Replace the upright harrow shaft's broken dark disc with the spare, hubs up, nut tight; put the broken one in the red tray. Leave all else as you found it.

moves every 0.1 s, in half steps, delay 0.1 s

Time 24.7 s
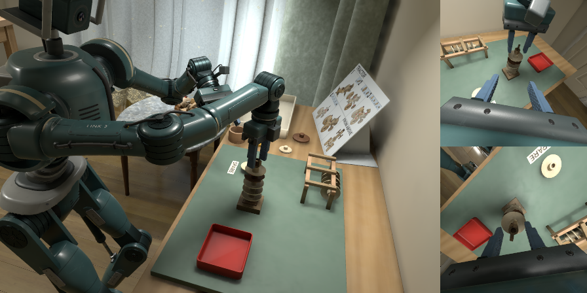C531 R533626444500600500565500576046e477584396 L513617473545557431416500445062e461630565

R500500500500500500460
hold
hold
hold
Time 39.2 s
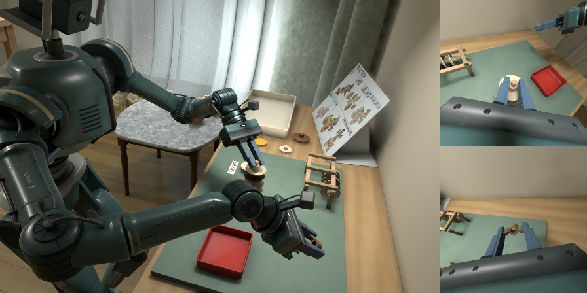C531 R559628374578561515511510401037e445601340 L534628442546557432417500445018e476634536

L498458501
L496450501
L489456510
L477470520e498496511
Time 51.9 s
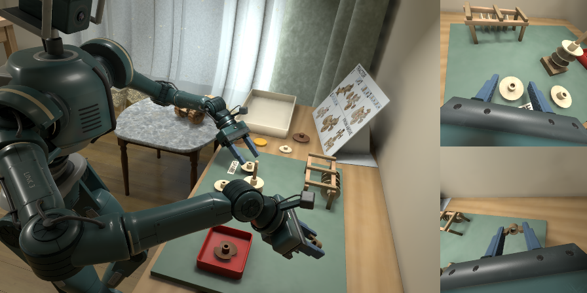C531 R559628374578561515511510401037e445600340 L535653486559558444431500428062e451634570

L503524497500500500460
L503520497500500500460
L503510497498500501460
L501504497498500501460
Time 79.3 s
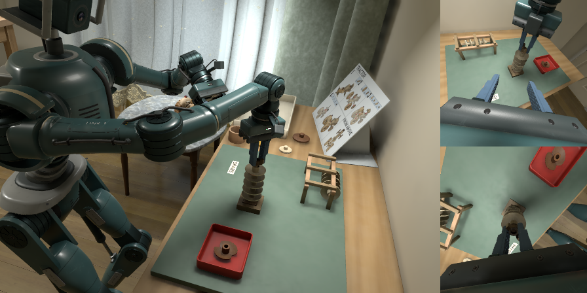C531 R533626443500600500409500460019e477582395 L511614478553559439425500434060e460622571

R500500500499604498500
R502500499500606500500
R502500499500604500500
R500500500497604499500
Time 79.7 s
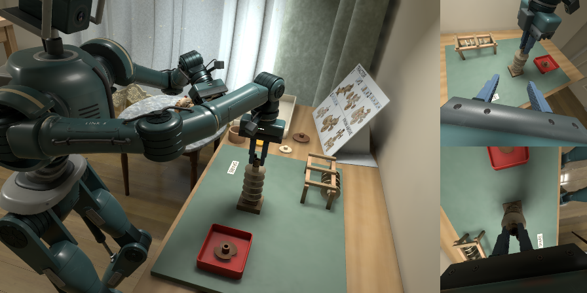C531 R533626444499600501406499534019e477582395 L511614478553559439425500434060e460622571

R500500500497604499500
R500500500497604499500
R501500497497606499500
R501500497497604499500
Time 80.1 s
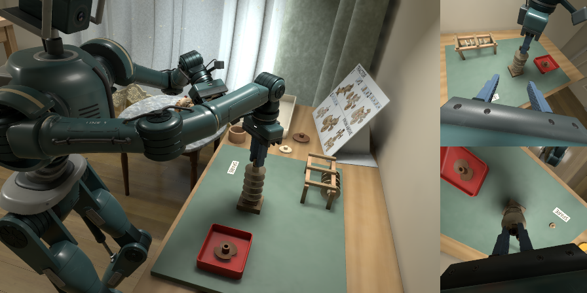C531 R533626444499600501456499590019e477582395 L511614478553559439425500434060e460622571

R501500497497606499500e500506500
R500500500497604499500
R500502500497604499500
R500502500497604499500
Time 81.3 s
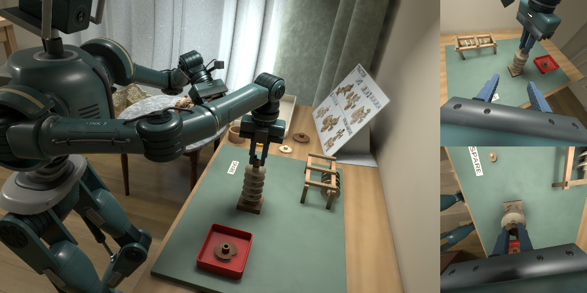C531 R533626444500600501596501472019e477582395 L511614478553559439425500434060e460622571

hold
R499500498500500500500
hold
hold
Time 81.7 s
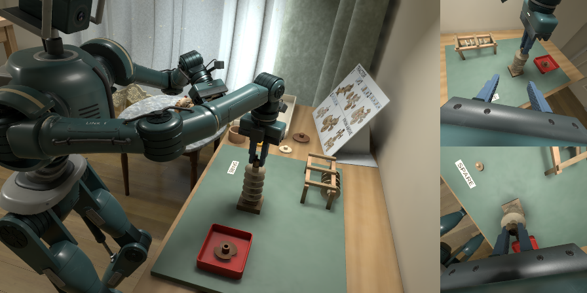C531 R533626443500600501589501455019e477582395 L511614478553559439425500434060e460622571

R500500500498484501528
R500500500498464501500
R500500500500436500500
R500500500500410500500
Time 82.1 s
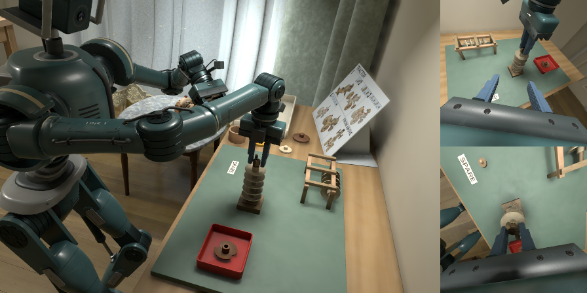C531 R533626443499600500594500466029e477582395 L511614478553559439425500434060e460622571

R500500500500398500500
R498500501500394500500
R500500500501394502500
R500500500501394502500
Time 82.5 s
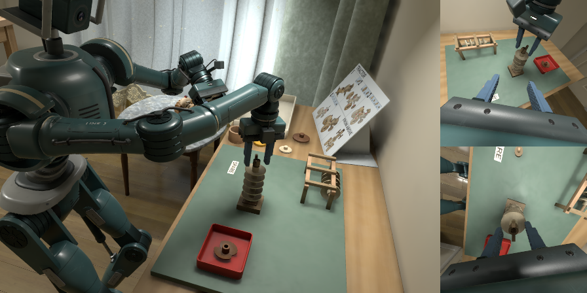C531 R533626443500600500594500535047e477582395 L511614478553559439425500434060e460622571

R501500502501394502500
R500500500500394500500
R500500500500394500500
R500500500501396502500
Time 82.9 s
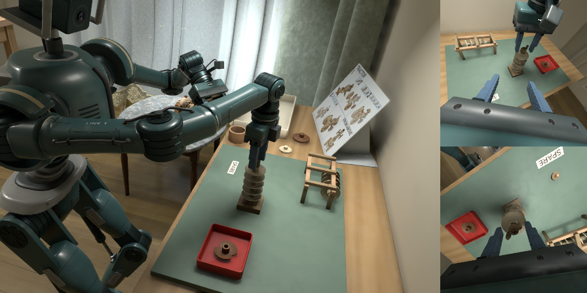C531 R533626444500600500542500591047e477582395 L511614478553559439425500434060e460622571

R500500500501396502500
R500500500501394502500
R500500500500396500500
R500500500500396500500
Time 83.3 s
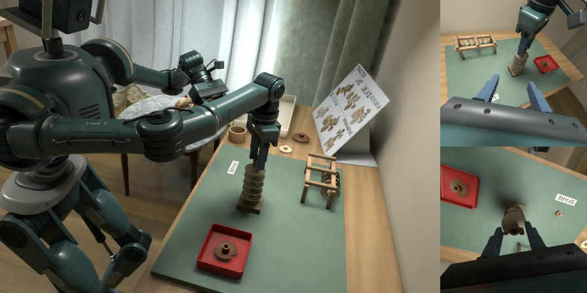C531 R533626443500600500466500594047e477582395 L511614478553559439425500434060e460622571

R500500500501396502500
R500500500501396502500
R500500500501396502500
R500500500501396502500
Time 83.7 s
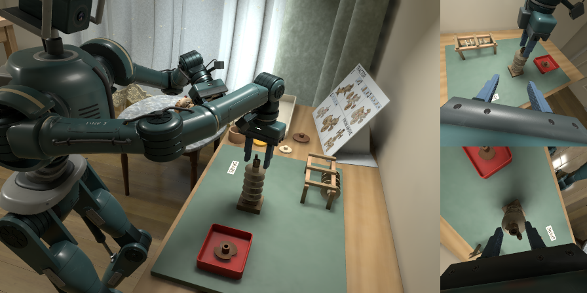C531 R533626444500600500410500544047e477582395 L511614478553559439425500434060e460622571

R500500500501396502500
R500500500501396502500
R500500500501394502500
R500500500503394501500
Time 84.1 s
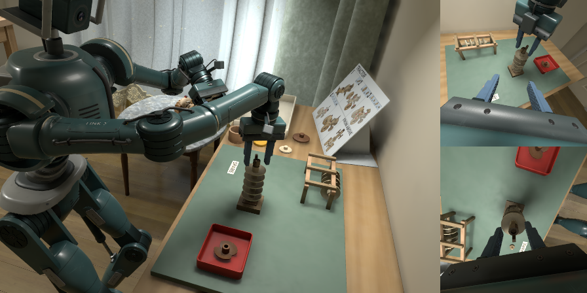C531 R533626443500600500405499470047e477582396 L511614478553559439425500434060e460622571

R500500500503394501500
R500500500500396500500
R500500500500396500500
R500500500500402500500
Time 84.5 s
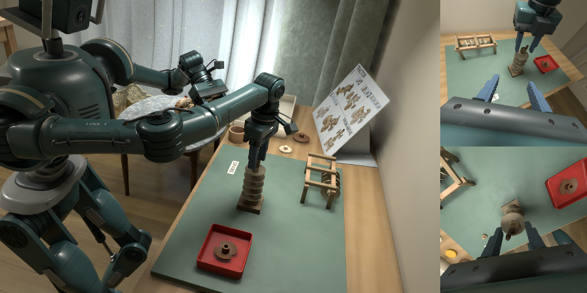C531 R533626444500600500462500407047e477582395 L511614478553559439425500434060e460622571

R500500500501438502500
R500500500500478500500
hold
R500500500500500500500
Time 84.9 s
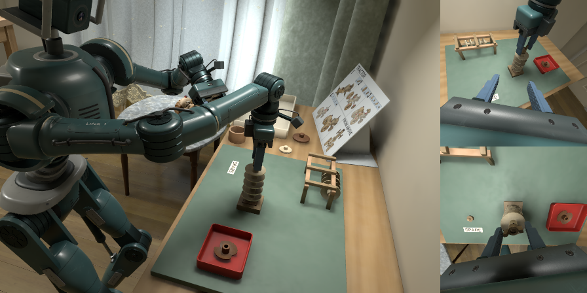C531 R533626444500600500499500400047e477582395 L511614478553559439425500434060e460622571

hold
hold
R500500500500500500460
R500500500500500500460
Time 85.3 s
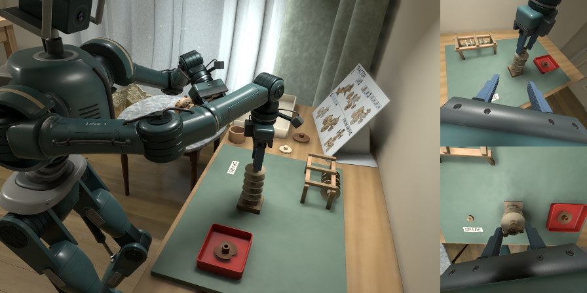C531 R533626444500600500499500400047e477582395 L511614478553559439425500434060e460622571

R500500500500500500460
R500500500500500500490
R500500500500508500490
R500502500500544500490
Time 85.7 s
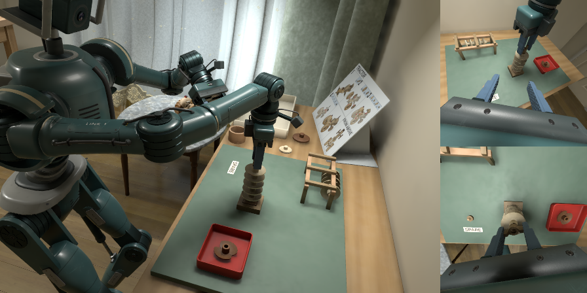C531 R533626444500600500498500400037e477582395 L511614478553559439425500434060e460622571

R500502500500584500500
R500502500499604498500
R500502500499608498500
R501502497499606498500
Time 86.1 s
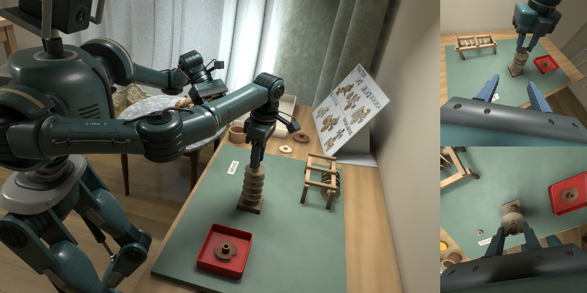C531 R533626444500600500450500414037e477582395 L511614478553559439425500434060e460622571

R501502497499608498500
R502502499497608499500
R500502500498608501500
R500502500499610498500
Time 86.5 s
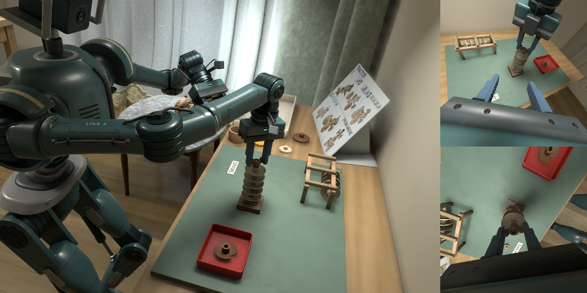C531 R533626444500600500403500474037e477582395 L511614478553559439425500434060e460622571

R499502498499608498500
R501502497499608498500
R502502499499610498500
R502502499497610499500
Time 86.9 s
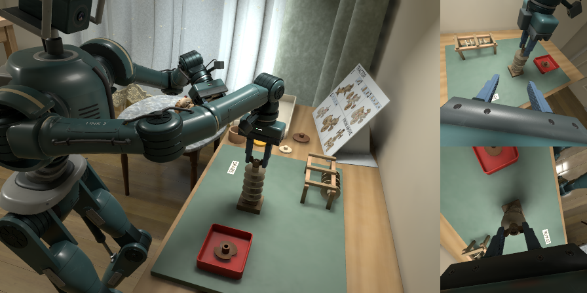C531 R533627444500600500414499551037e477582395 L511614478553559439425500434060e460622571

R502502499497608499500
R501502497497608499500
R499502498497608499500
R499502498497608497500
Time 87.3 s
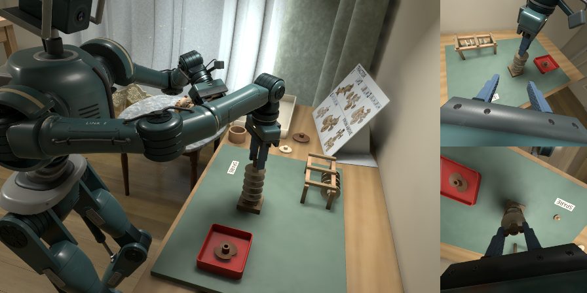C531 R533627444499600501477499597037e477582395 L511614478553559439425500434060e460622571

R501502497497608499500e503506503
R501502497497608499500
R499502498497610499500
R499502498497608499500
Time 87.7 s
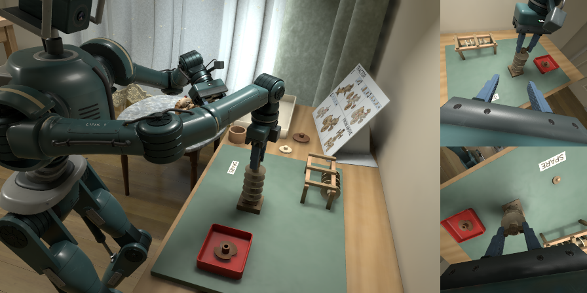C531 R533627444500600501553499585037e477583395 L511614478553559439425500434060e460622571

R500502500498608501500
R500502500498608501500
R500502500498608501500
R499502498498608501500
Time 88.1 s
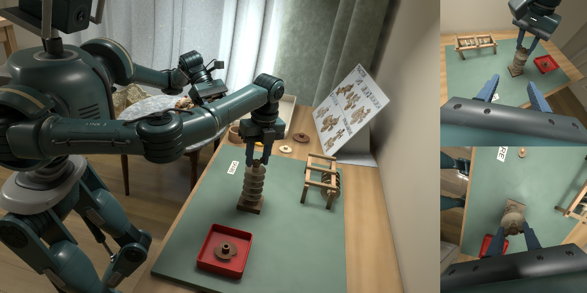C531 R533627444500600500598500522037e477583395 L511614478553559439425500434060e460622571

R499502498497600499500
R500500500497564499500
R500500500500524500500
hold
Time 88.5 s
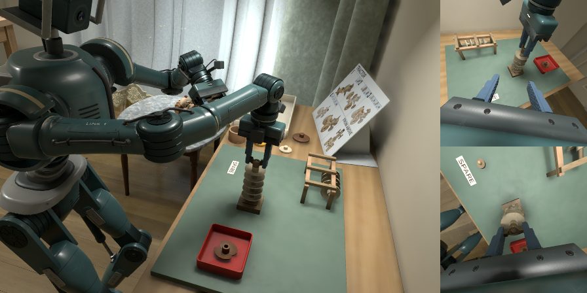C531 R533627444500600500590500457037e477583395 L511614478553559439425500434060e460622571

hold
R500500500500484500510
R500500500500464500509
R500500500500436500500
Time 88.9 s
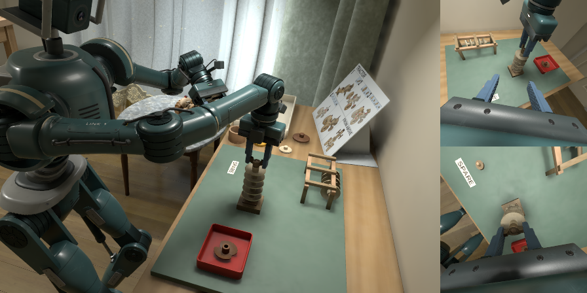C531 R533627444500600500591500459042e477583395 L511614478553559439425500434060e460622571

R500500500500412500500
R500500500500400500500
R500500500500396500500
R500500500501398502500
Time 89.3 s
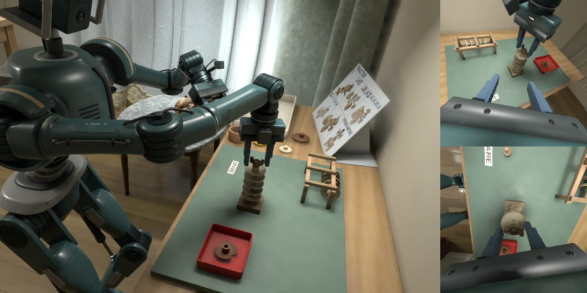C531 R533627444500600500599500516046e477583395 L511614478553559439425500434060e460622571

R500500500501396502500
R500500500501396502500
R500500500500398500500
R500500500500398500500
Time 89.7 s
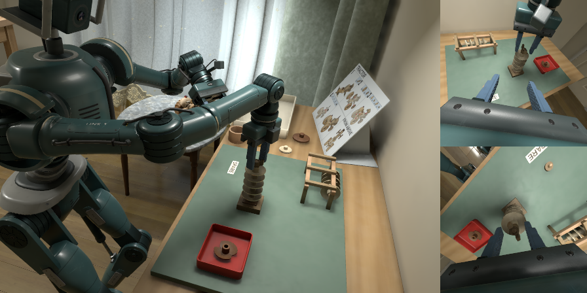C531 R533627443500600500561500580046e477583395 L511614478553559439425500434060e460622571

R500500500500398500500
R502500499501396502500
R502500499501396502500
R500500500501396502500
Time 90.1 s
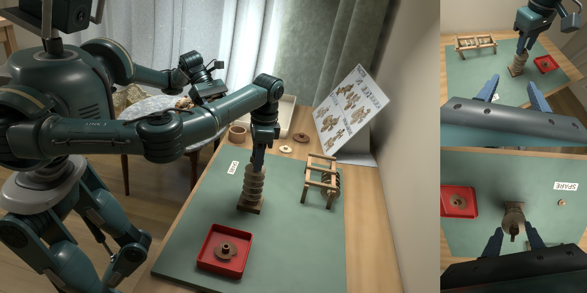C531 R533627443500600500490500599046e477583395 L511614478553559439425500434060e460622571

R498500501500398500500
R500500500500398500500
R500500500501398502500
R500502500501396502500
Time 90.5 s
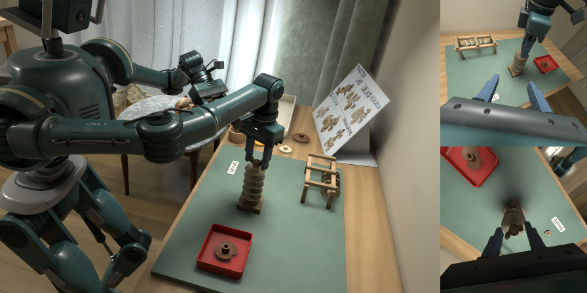C531 R533627443500600500424500565046e477583395 L511614478553559439425500434060e460622571

R500500500501396502500
R500500500500398500500
R500500500500398500500
R500500500501396502500
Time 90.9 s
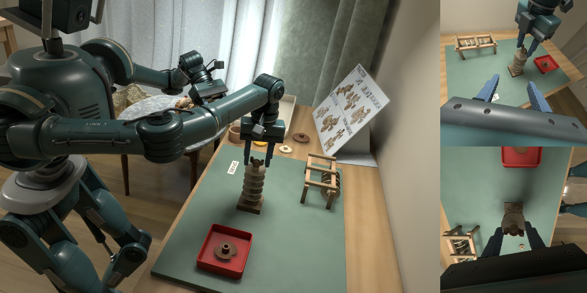C531 R533627443500600500400500495046e477583395 L511614478553559439425500434060e460622571

R500500500501402502500
R500500500501438502500
R500500500500478500500
hold
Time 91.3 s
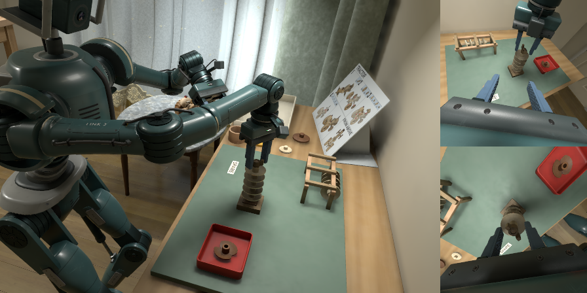C531 R533627443500600500423500436046e477583395 L511614478553559439425500434060e460622571

hold
R500500500500500500460
R500500500500500500460
R500500500500500500460
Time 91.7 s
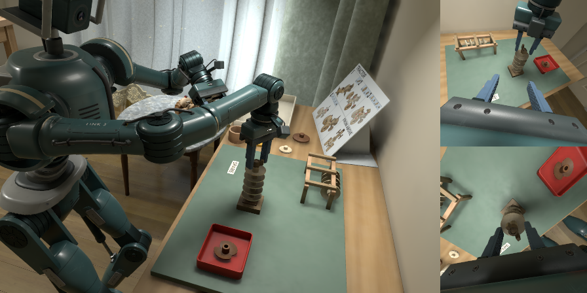C531 R533627444500600500424500435041e477583395 L511614478553559439425500434060e460622571

hold
hold
hold
R500500500500508500500
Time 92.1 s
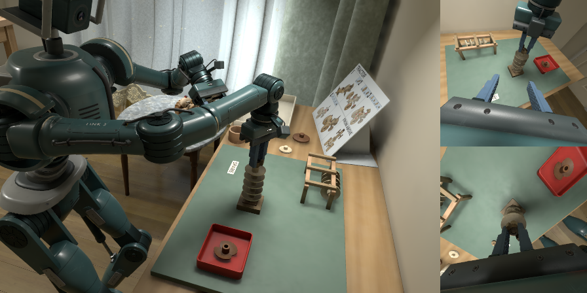C531 R533627444500600500424500435019e477583395 L511614478553559439425500434060e460622571

R500500500500546500500
R500500500500586500500
R500500500499606498500
R500500500499610498500
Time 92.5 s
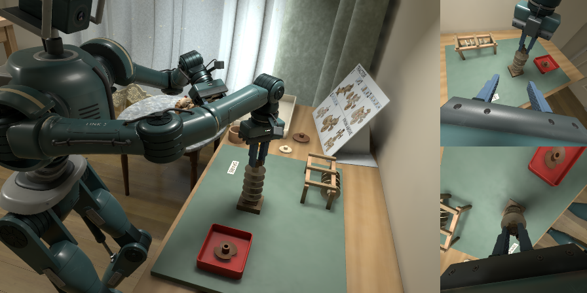C531 R533627444500600500407500462019e477583395 L511614478553559439425500434060e460622571

R502500499499610498500
R502500499499612498500
R500500500499610498500
R500500500499610498500
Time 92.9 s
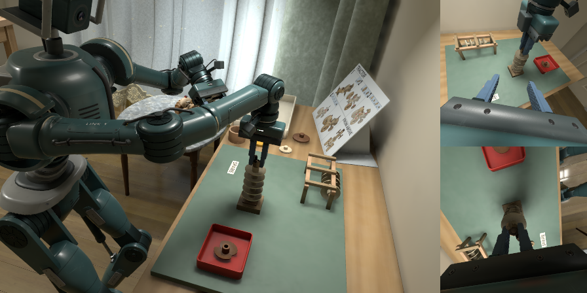C531 R533627444500600500413500550019e477583395 L511614478553559439425500434060e460622571

R502500499499610498500
R502500499499610498500
R500500500497610499500
R499500498497610499500
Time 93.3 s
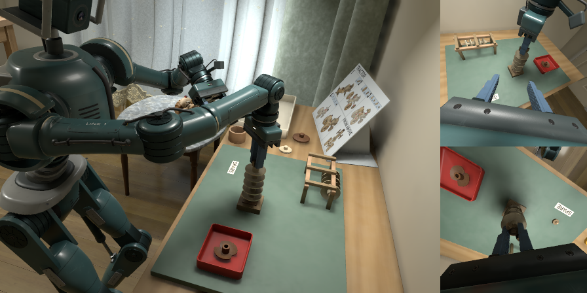C531 R533627444500600501467499594019e477583395 L511614478553559439425500434060e460622571

R499500498497610499500
R501500497497610499500
R501500497497612499500
R500502500497610499500
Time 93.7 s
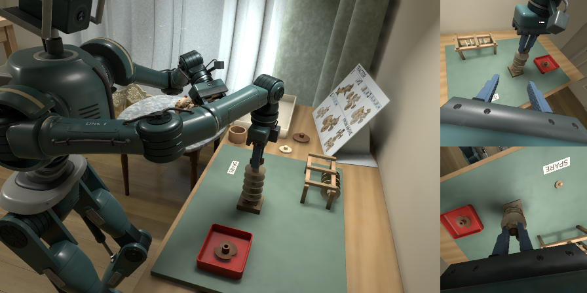C531 R533627444500600501545500589019e477582395 L511614478553559439425500434060e460622571

R500502500497610499500
R500500500499606498500e503506503
R499500498499588498500
R499500498500562500500
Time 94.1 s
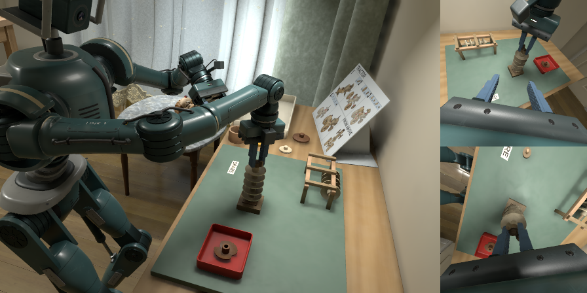C531 R533627444500600500596500529019e477583395 L511614478553559439425500434060e460622571

R500500500500550500500
R500500500500550500500
R500500500499550498500
R500500500500550500500
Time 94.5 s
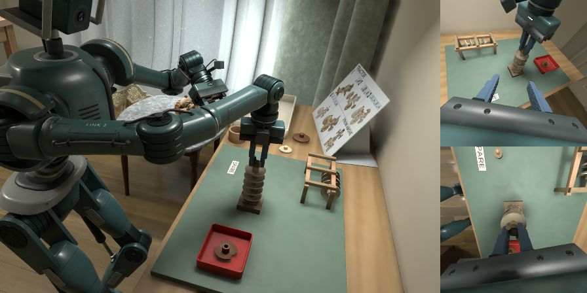C531 R533627443500600500599500488019e477583395 L511614478553559439425500434060e460622571

R500500500500552500500
R500500500500550500500
R500500500500500500500
hold
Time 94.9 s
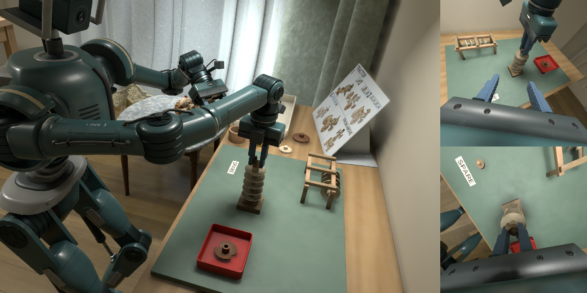C531 R533627444500600500589500455019e477583395 L511614478553559439425500434060e460622571

hold
hold
hold
R500500500500498500540
R500500500500498500540
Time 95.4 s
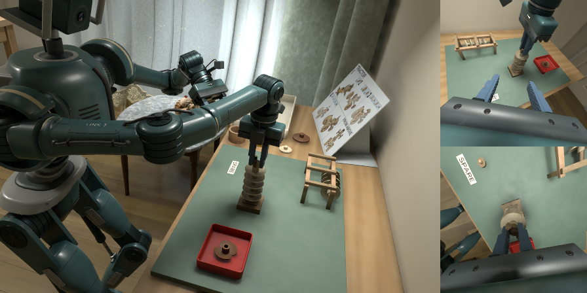C531 R533627443500600500592500462019e477583395 L511614478553559439425500434060e460622571

R500500500500498500536
hold
R500500500500500500500
hold
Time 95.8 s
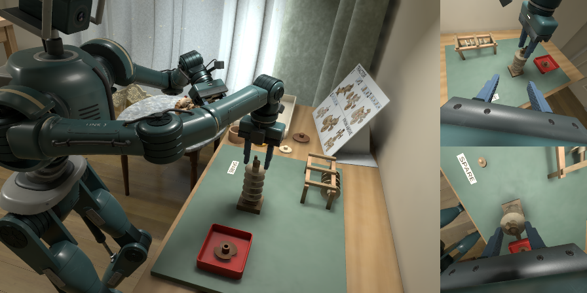C531 R533627443500600500593500463055e477583395 L511614478553559439425500434060e460622571

hold
R500492500500498500500
R500478500500496500500
R495462498501492497500
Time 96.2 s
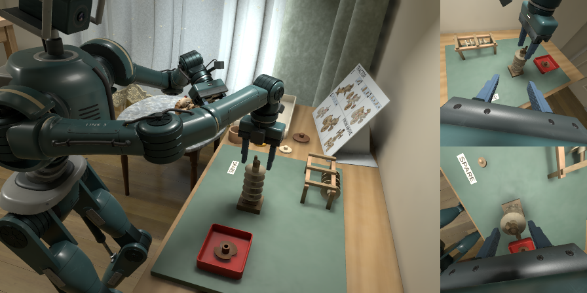C531 R533626443500600500593500463060e477582395 L511614478553559439425500434060e460622571

R490450491502486493500
R480454477505482484500
R468474467508482474500
R459488459511484469500
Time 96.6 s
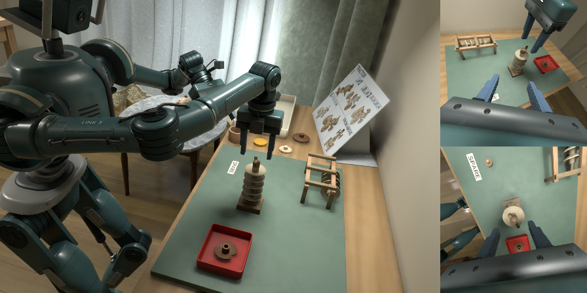C531 R530617440509600503596492473060e474579382 L511614478553559439425499434060e460622571

R454490459511484469500
R452488459511482469500
R452488459511482469500
R452488459511482469500
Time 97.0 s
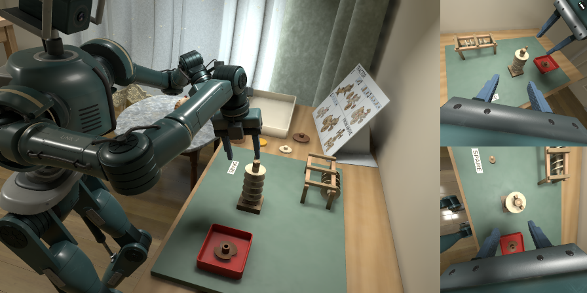C531 R522615432529595512595473482060e467580364 L511614478553559439425499434060e460622571

R453490461511482469500
R456488464511482471500
R459488465510484473500
R465490472507486478500
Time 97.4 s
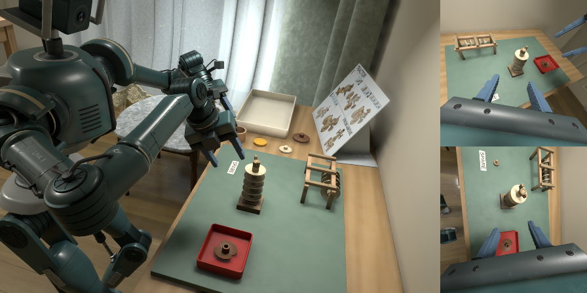C531 R512612424548584524588453491060e453585346 L511614478553559439425500434060e460622571

R476494481504490486500
R489496491502496493500
hold
hold
